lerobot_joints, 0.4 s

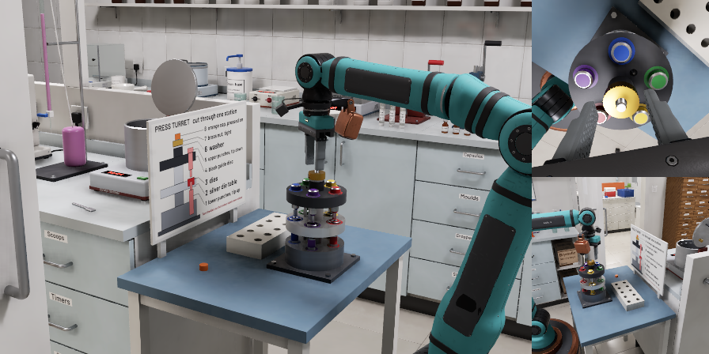R joints 2 -21 107 0 94 116, 437 -10 1070, 0 0 -100, 89 -46 0, 51. Camera -548 1196 1442, 67 -70 -26, -72 -69 1
{"j1.pos": 1.5, "j2.pos": -20.8, "j3.pos": 106.9, "j4.pos": -0.1, "j5.pos": 93.7, "j6.pos": 115.6, "grip.pos": 47}

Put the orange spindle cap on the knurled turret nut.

{"j1.pos": -8.3, "j2.pos": -15.3, "j3.pos": 105.9, "j4.pos": -0.2, "j5.pos": 89.3, "j6.pos": 124.9, "grip.pos": 47}
